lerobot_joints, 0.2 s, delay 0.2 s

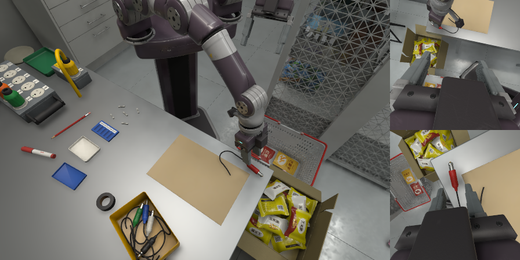R joints -22 62 12 53 0 38 0, 620 35 73, 26 10 -96, 37 -93 1, 40. L joints 6 -6 8 129 51 36 -98, 404 126 318, 42 -41 -81, -78 -62 -9, 94. Torso joints 763. Camera 861 -242 693, -53 19 -83, 34 94 -1
{"right_j1.pos": -21.8, "right_j2.pos": 61.7, "right_j3.pos": 11.6, "right_j4.pos": 53.0, "right_j5.pos": -0.4, "right_j6.pos": 37.6, "right_j7.pos": 0.0, "right_grip.pos": 43, "left_j1.pos": 6.3, "left_j2.pos": -6.4, "left_j3.pos": 8.2, "left_j4.pos": 128.7, "left_j5.pos": 50.5, "left_j6.pos": 35.9, "left_j7.pos": -97.8, "left_grip.pos": 100, "t1.pos": 763.0}

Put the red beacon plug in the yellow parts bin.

{"right_j1.pos": -22.0, "right_j2.pos": 63.3, "right_j3.pos": 11.8, "right_j4.pos": 52.0, "right_j5.pos": 0.5, "right_j6.pos": 36.0, "right_j7.pos": -2.1, "right_grip.pos": 43, "left_j1.pos": 6.3, "left_j2.pos": -6.4, "left_j3.pos": 8.3, "left_j4.pos": 128.7, "left_j5.pos": 50.6, "left_j6.pos": 36.0, "left_j7.pos": -97.9, "left_grip.pos": 100, "t1.pos": 763.1}
